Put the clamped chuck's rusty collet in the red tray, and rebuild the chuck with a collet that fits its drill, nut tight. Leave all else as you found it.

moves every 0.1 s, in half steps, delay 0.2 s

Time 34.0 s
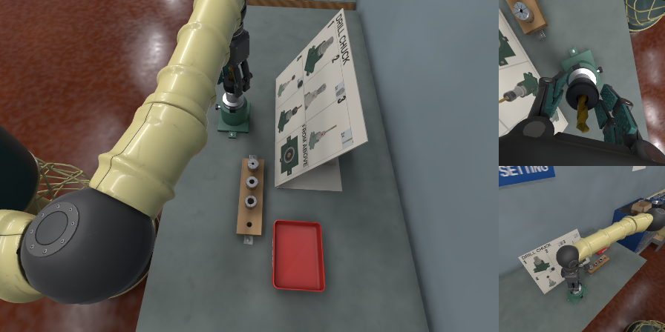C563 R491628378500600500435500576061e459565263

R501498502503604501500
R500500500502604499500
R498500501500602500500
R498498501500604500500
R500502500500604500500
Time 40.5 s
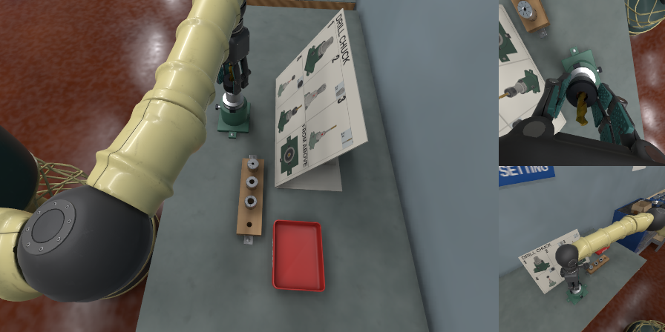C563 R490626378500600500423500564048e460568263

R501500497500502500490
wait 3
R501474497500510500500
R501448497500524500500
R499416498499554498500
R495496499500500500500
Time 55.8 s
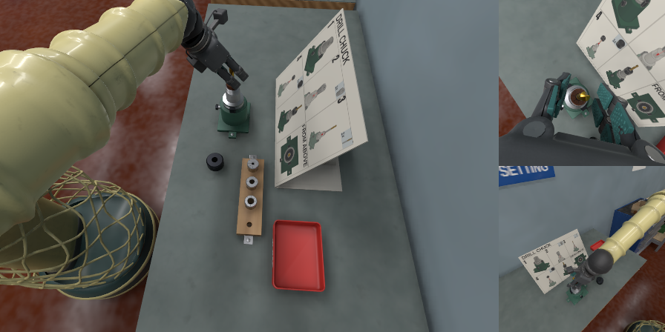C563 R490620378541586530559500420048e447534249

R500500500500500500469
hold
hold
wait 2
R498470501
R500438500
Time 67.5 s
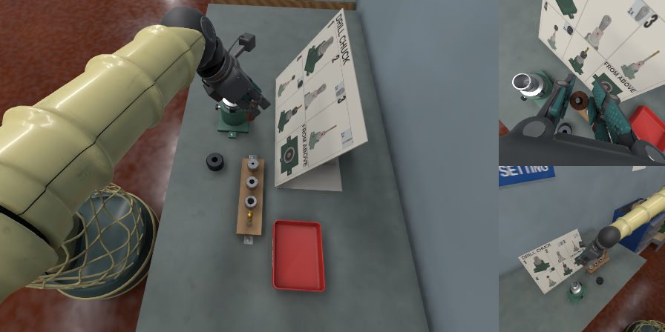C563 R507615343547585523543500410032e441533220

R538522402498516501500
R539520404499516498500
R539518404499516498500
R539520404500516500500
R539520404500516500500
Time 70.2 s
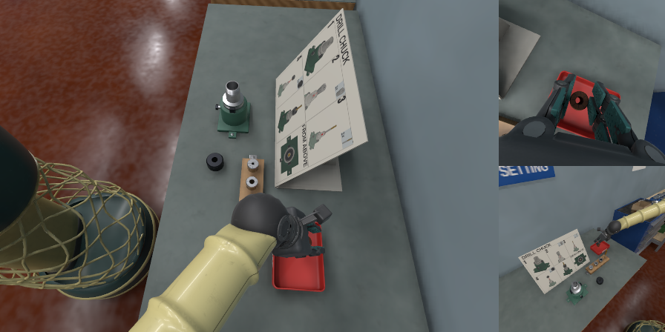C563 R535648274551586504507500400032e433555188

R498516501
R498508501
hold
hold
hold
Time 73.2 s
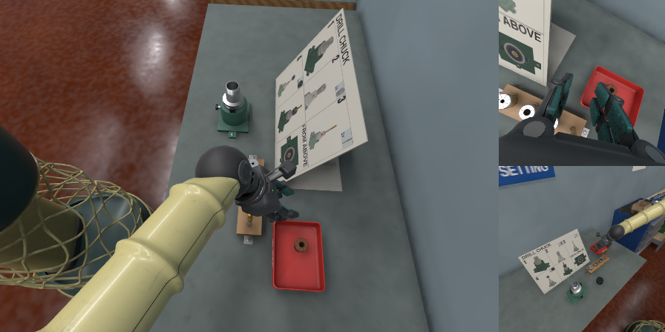C563 R516639301551586508515500401041e436545198

R454528565500494500500
R471534542501496502500
R484524521
hold
hold
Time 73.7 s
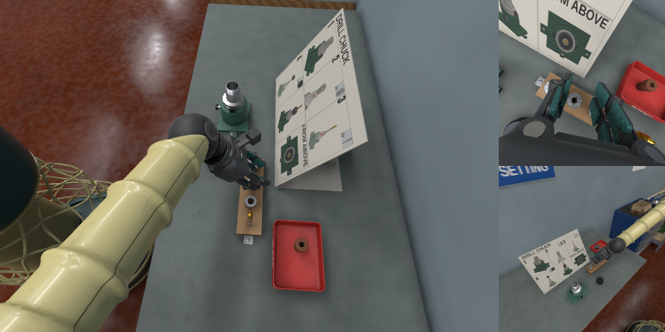C563 R505645316550586510519500402041e442546208

R500514500
R502530499500498500500
R502534499
R502528499
R500516500
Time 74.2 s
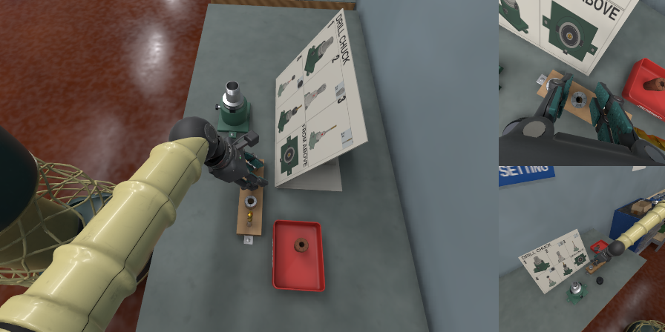C563 R505649316550586510520500402041e443548208

hold
hold
R498500501500500500460
hold
hold
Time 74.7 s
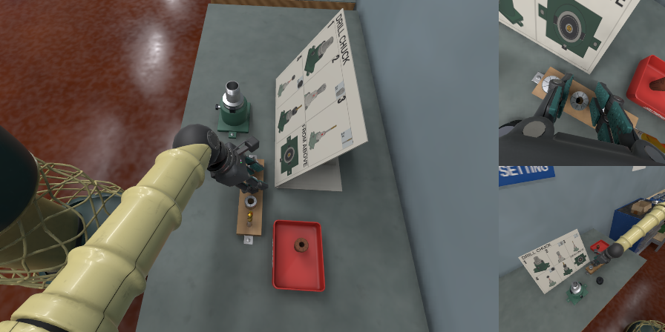C563 R505652316550586510520500402041e443549208

hold
hold
hold
R501470502
R499440505
R492418523500496500500
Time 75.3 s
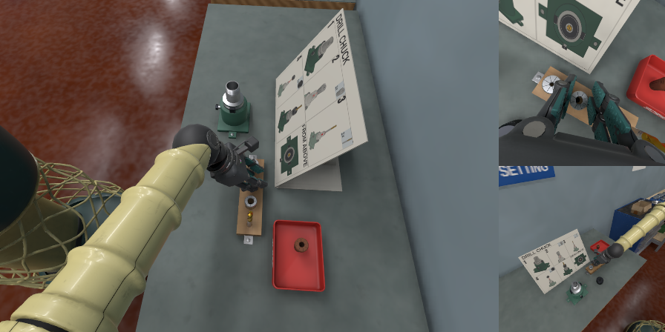C563 R505652316550586510520500402031e443548208

R486412545500492500500
R486418568500488500500
R482432582498484501500
R480444590500482500500e509478552
R478450595500480500500e512484553
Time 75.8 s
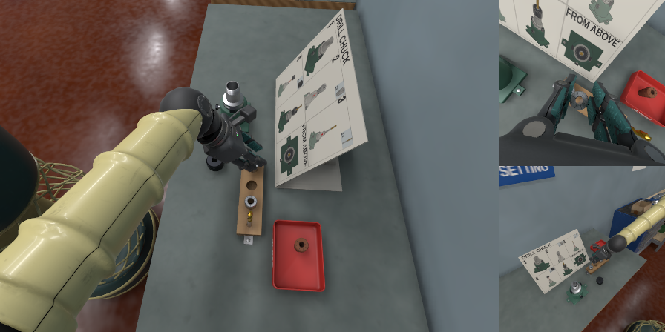C563 R503631327549586514527500404031e441537215

R479454597500480500500
R478456598502480499500
R476460599502480499500
R476462599500480500500
R479468600500480500500
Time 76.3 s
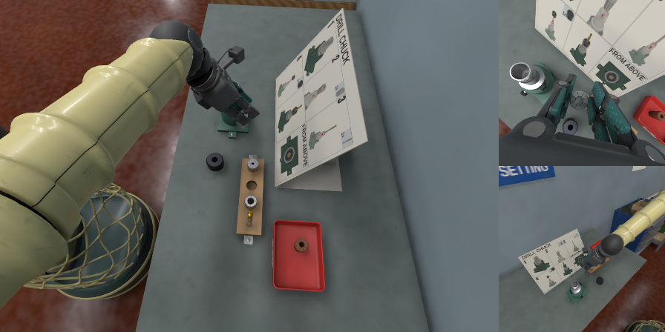C563 R497618353546586522544500410031e444532232

R479478597502480499500
R482498577502484499500
R487516549500490500500
R494514522
R499504505502498499500
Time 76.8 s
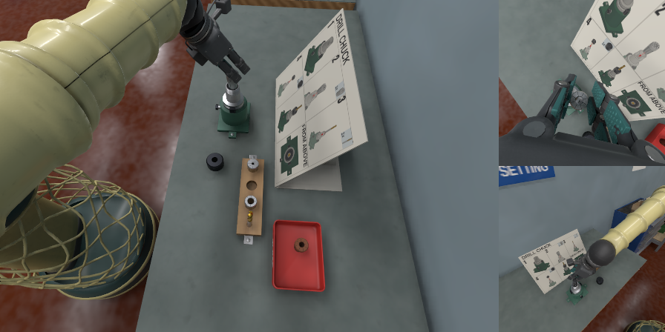C563 R492614377541586529558500419031e446532248

hold
hold
hold
hold
hold
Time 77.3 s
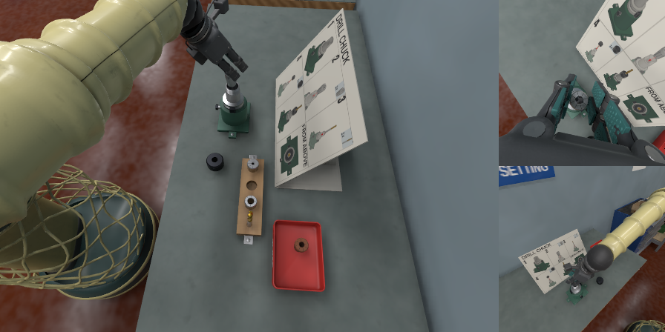C563 R491615378541586531560500420031e447533248

R500498500
R500500500
R500500500
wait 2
R500518500
R500536500
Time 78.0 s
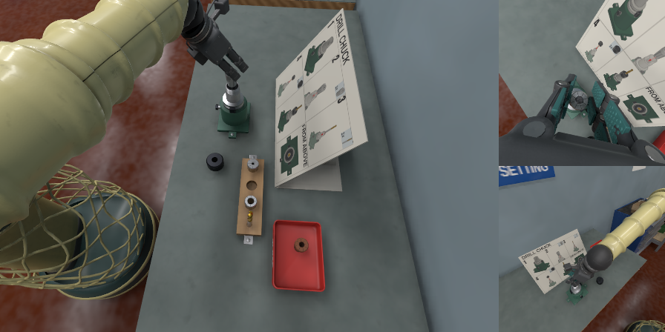C563 R492615378541586530560500420031e447533248

R500540500
R500532500
R499522498
R499512498
R499506498
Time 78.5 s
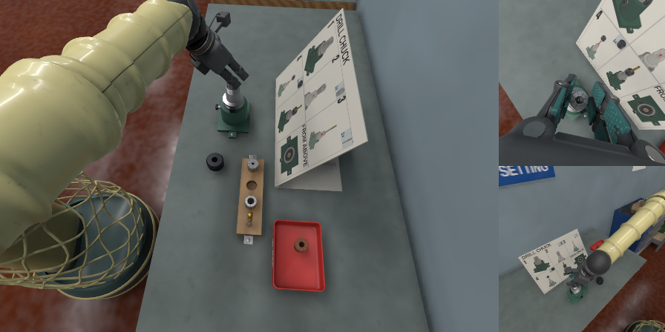C563 R492624378541586530560500420031e449536249

hold
hold
R500500500500500500500
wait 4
R500498500
hold
hold
R500500500500500500519
hold
hold
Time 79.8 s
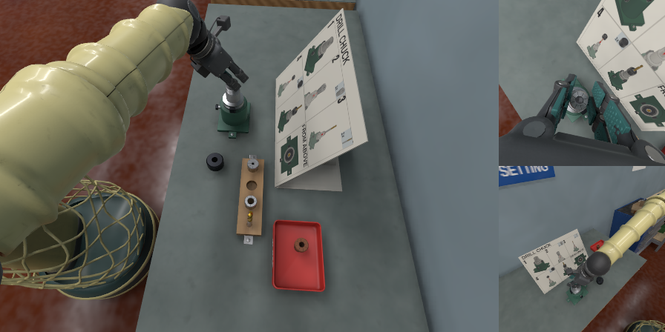C563 R492624378541586531560500420031e449537249

hold
R498494501
R500474496498500501500
R501456481498502501500
R503452450500508500497
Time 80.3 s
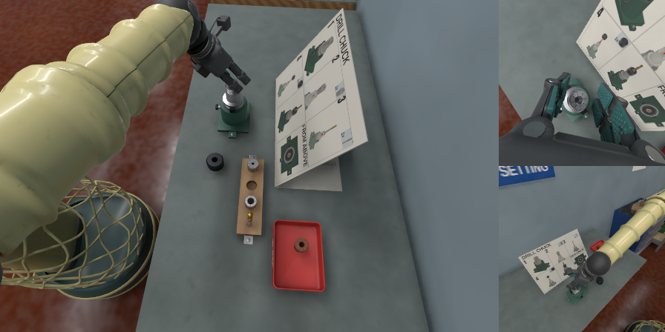C563 R492622378541586530560500420050e448536249

R509464419500512500500
R514478400500516500500
R512494396500516500500
R513502398500516500500
R511508399498516501500
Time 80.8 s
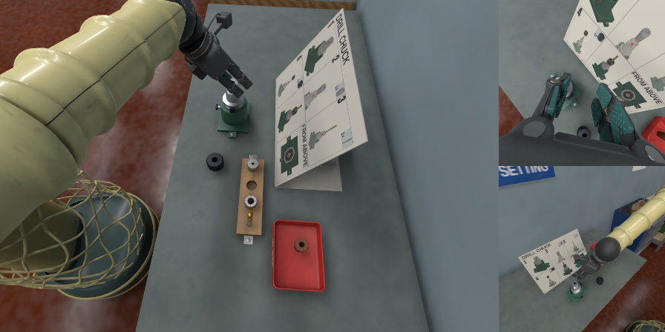C563 R494614357544586526551500414047e442530231

R512510396498516501500
R512512396498516501500e476512422
R510512397498516501500
R510512397498516501500
R511512399500516500500
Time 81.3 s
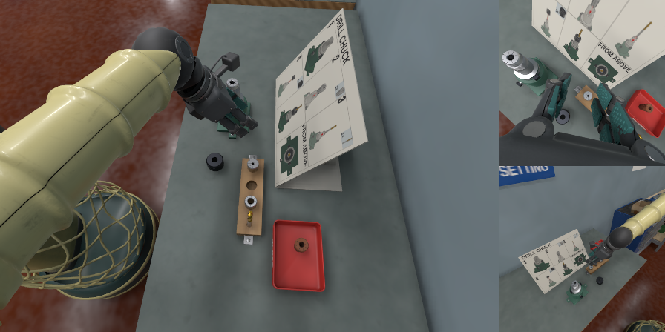C563 R497617332547586520539500408047e436532209

R511514399500516500500
R511520399498516501500
R512528401498516501500
R510540409498514501500e475534440
R509554419499512498500
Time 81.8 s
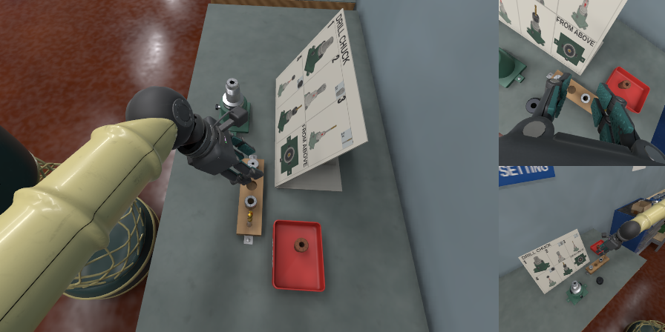C563 R500621304549586513525501403047e427537190

R507574443499510498500
R503584466498506501500
R502574487
R501554497
R498526501
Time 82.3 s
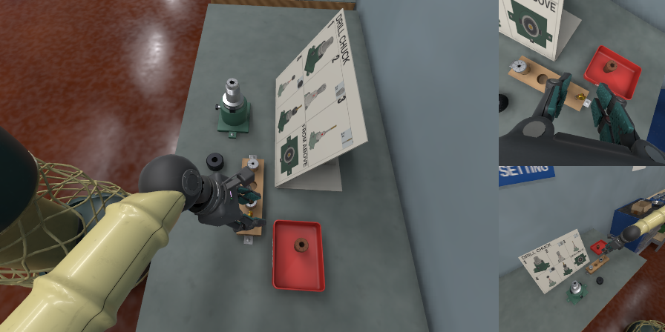C563 R502640288549587508517500401047e426547182

R498508501
hold
hold
hold
R498500501500500500460
R498500501500500500460
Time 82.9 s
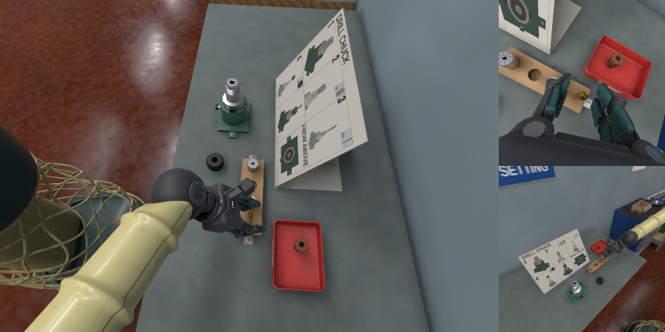C563 R502645288549587508517500401047e427549183

R499500503500500500460
R501498502500500500469
hold
hold
hold
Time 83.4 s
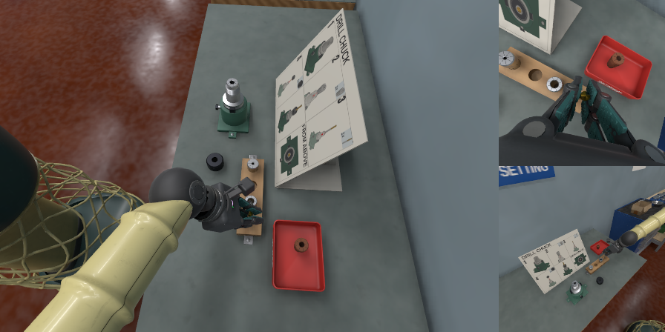C563 R502645288549587508517500401011e427548183

hold
R499470503
R498440508
R495422535501496497500
R491420565499490498500e505464529
R489430585498488501500e516462548
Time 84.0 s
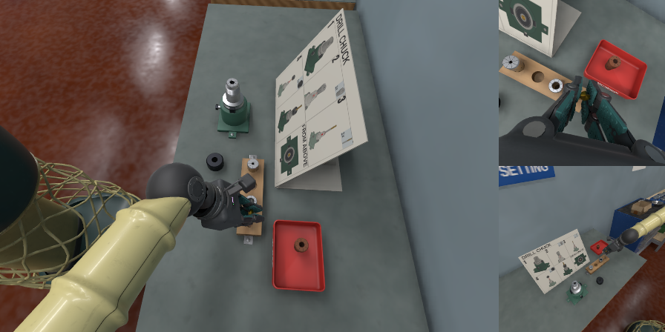C563 R501637289550586509517500401011e426544184

R489440594500486500500e521462557
R488448599500484500500
R484454601500484500500
R485456603502484499500
R487456602502484499500
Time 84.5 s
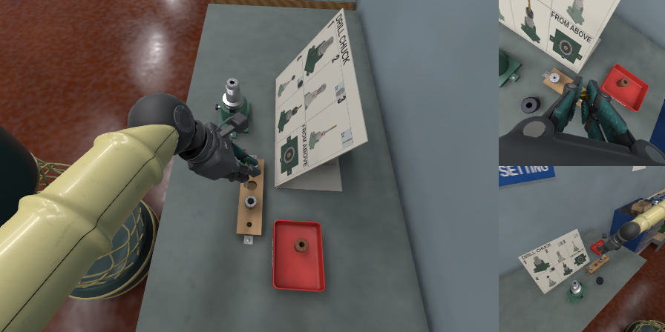C563 R498620313548586514529499404011e431533200

R487458602501484502500
R486458605501484502500e522484570
R486458605500484500500e522486570
R485458603502484499500
R485460603502484499500
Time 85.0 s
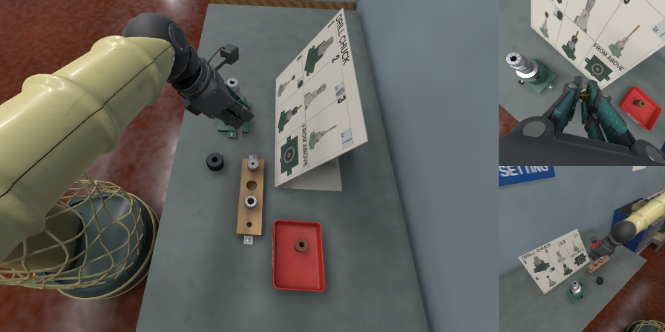C563 R495607344545587522544500410011e437527220

R486466605502484499500
R487476606500484500500
R487488602500484500500
R489512573502488499500
R495532540
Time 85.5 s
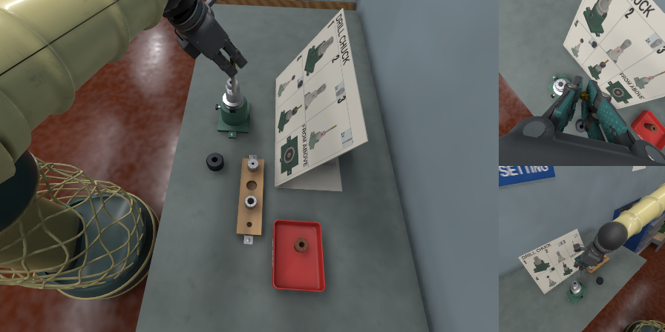C563 R492599369541587528556500417011e441525242

R498526513502496499500
R499510503
hold
hold
hold
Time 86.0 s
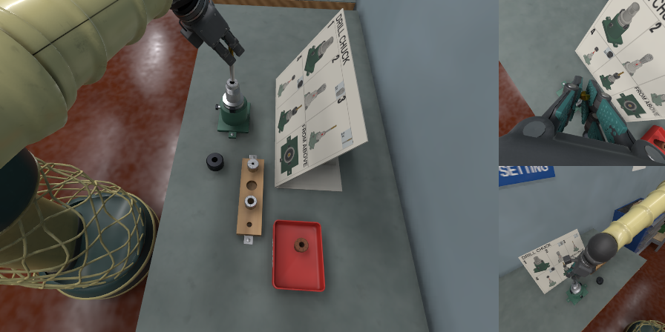C563 R491604377540586530560500420011e443527247

hold
R499500498
R499504498
R500506500
R500508500
R500510500
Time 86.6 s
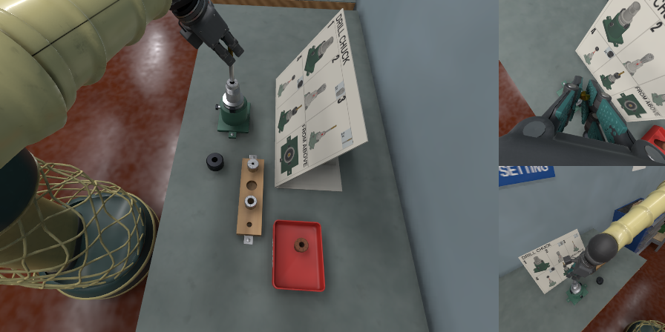C563 R490605377540586530560500420011e444527246

R500510500
R500510500
R500512500
R500512500
R500510500
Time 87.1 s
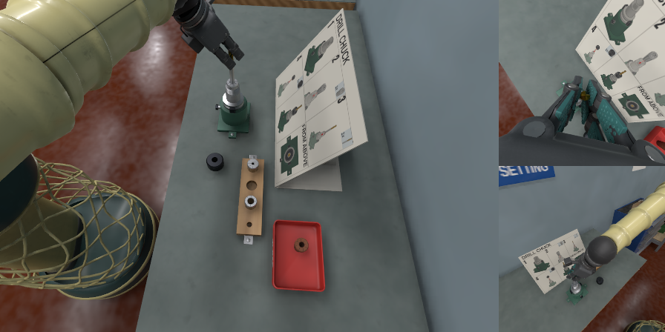C563 R491608377540586530560500420011e444529247

R500508500
R500508500
R500510500
R500510500
R500510500
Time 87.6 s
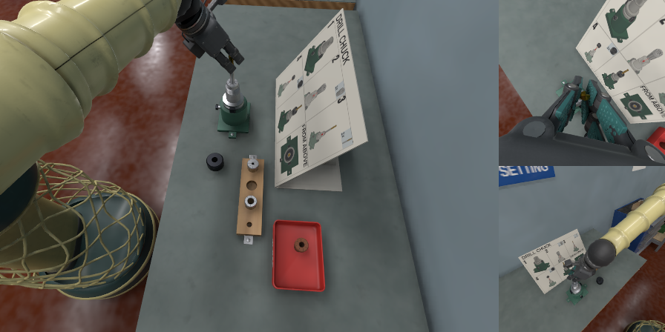C563 R491610377540586530560500420011e445530247

R500510500
R500510500
R500510500
R500510500
R500512500
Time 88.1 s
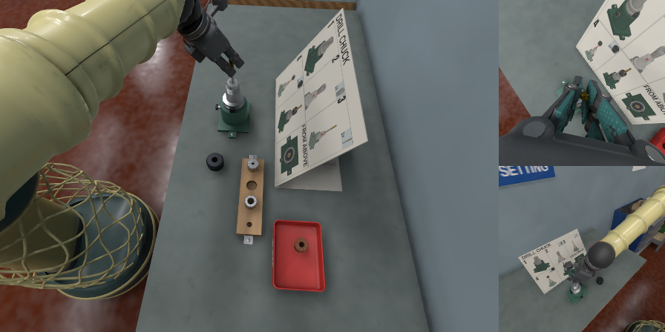C563 R491613377540586530560500420011e446531247

R500512500
R500510500
R500510500
R500510500
R500512500
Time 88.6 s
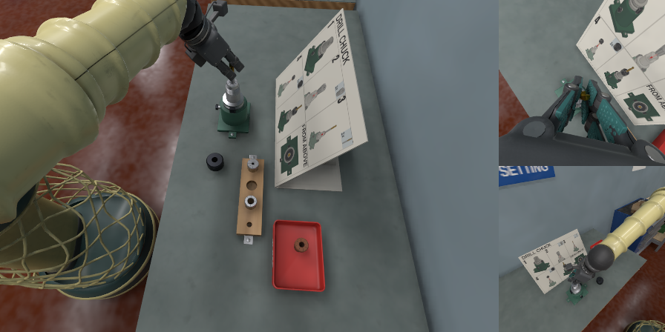C563 R491616377540586530560500420011e446532248

R500510500
R500510500
R500510500
R500510500
R500510500
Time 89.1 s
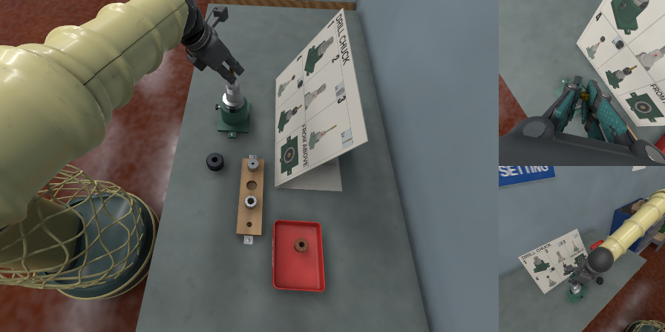C563 R490620377540586530560500420011e447533248

R500508500
hold
hold
R501500502500500500500
hold
hold
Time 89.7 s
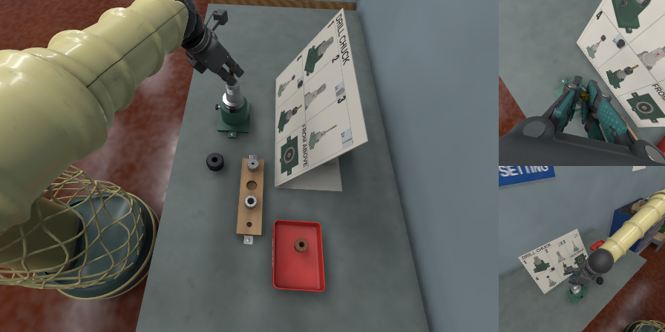C563 R490620377541586531560500420011e447533248

R500500500
hold
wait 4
R500500500500500500533
hold
hold
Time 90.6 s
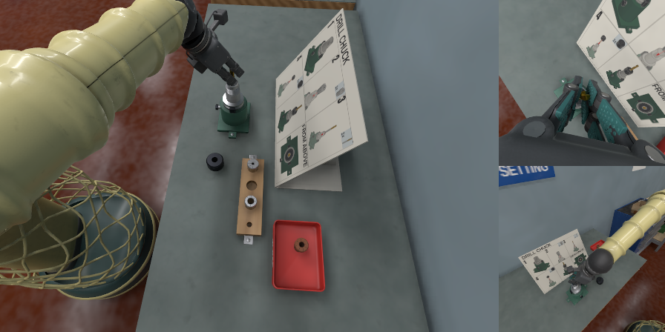C563 R490620377541586531560500420016e447533248

hold
hold
hold
R498486501
R500462500
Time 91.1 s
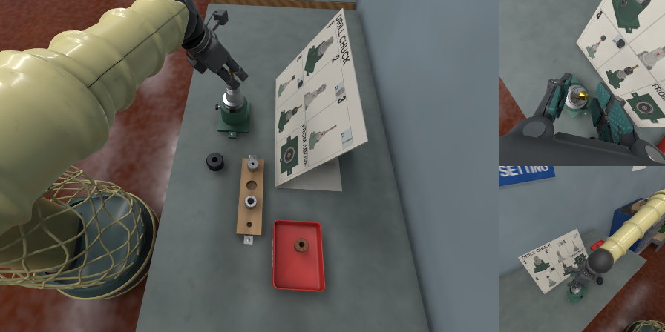C563 R490620377541586531560500420044e447533248

R496436489498502504534
R489422469495504507500
R482440444491506512500
R474482418487510517500
R471524404485512522500
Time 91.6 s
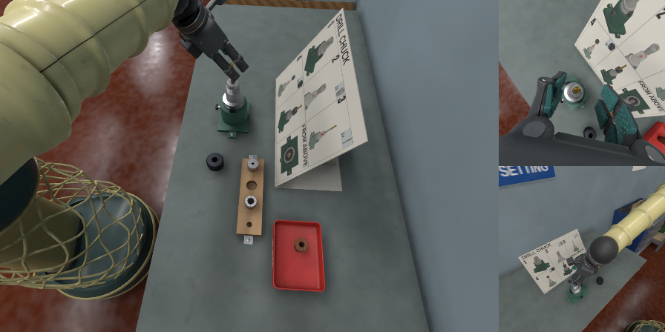C563 R488605371537589527558500418078e443526242

R471546401485510522500
R472560407487510521500
R473570416487510521500
R475582429488508519500
R480592440490506515500e514542471
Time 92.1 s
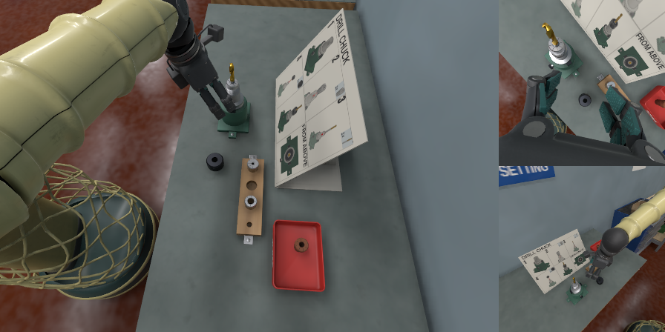C563 R481617346522597513550501413078e441530227

R488598454493506511500
R490606467495504507500
R494594481498502504500
R496576493499500503500
R496548498
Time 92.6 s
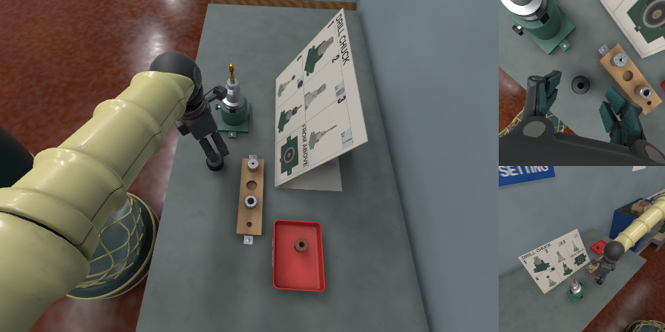C563 R477643335513599507546500411078e445541224

R499520498
hold
R498498501
hold
R501506502498500504500
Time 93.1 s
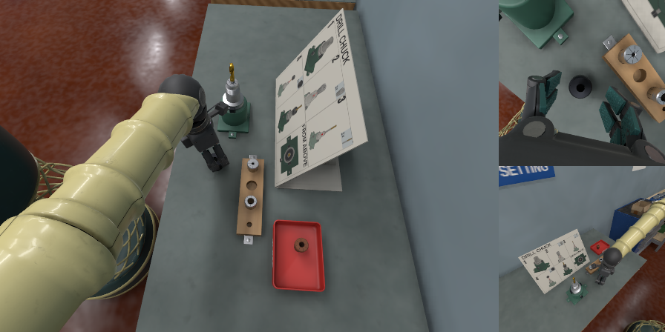C563 R477650335512599507546500411078e447544224

R499514503493500508500
R498530501492500514490
R501546502493500516500
R500552500494500513500
R500546500495500507500
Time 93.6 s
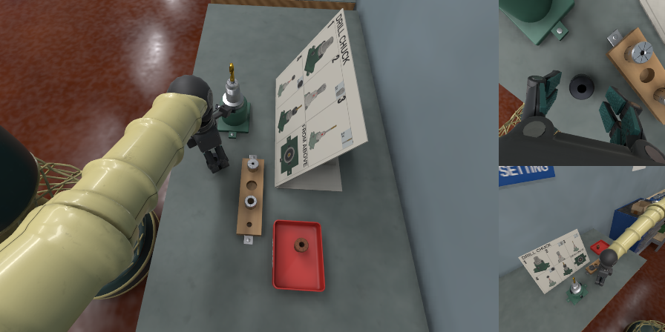C563 R477656335503600502546500411068e450548228

R498530501
R498512501
hold
hold
R500500500500500500460
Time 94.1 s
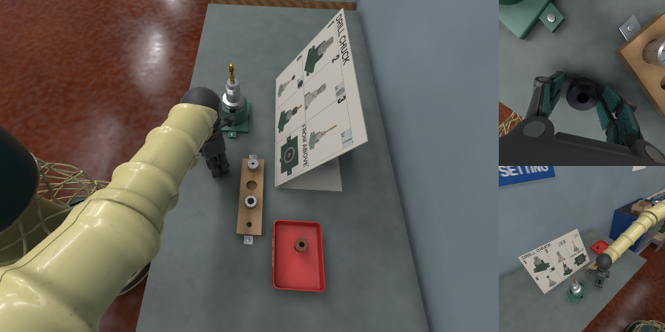C563 R477663335500600500546500411068e452552231

R500500500500500500460
R500500500500500500460
R500500500500500500490
R500500500500500500490
R500500500500500500490
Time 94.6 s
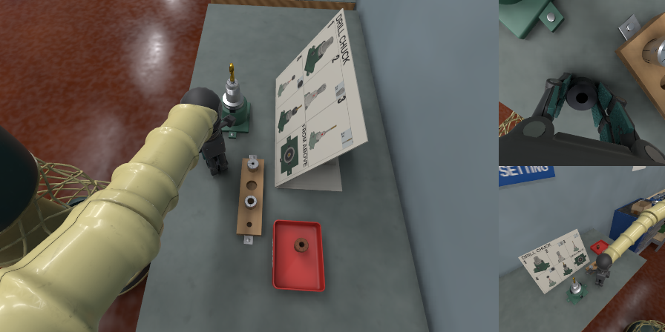C563 R477663335500600500546500411047e452552231

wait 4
R500474500500478500500
R500444500500454500500
R499414503500432500500e487482477
R499398505498416501500e487480477
R503396510498408501500e488480484
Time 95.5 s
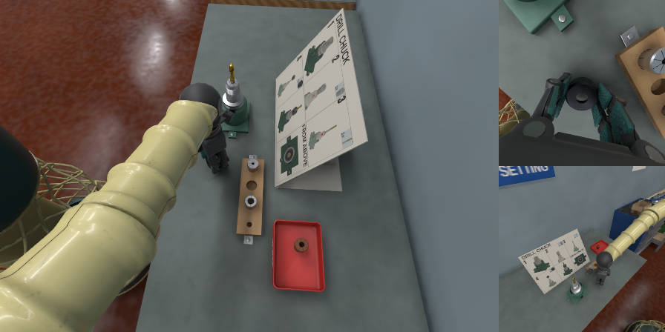C563 R477655335500600500565500424047e450549228

R504398516498406501500e492482493
R506404527498406501500
R509408536498406501500
R516418548498406501500
R519424558500406500500
